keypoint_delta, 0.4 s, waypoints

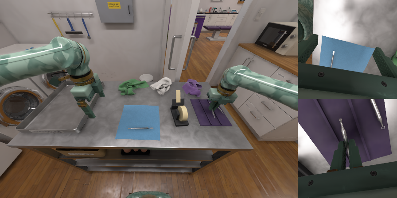R 357 431 358, -1 100 0, 98 1 -18, 8. L -223 319 287, 0 100 -1, -1 1 100, 110. Base. Head 0 45. Camera 478, 0 71 71, 100 0 0

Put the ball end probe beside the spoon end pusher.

R422415466504500490495500512 L500500500 B500500500 E500500
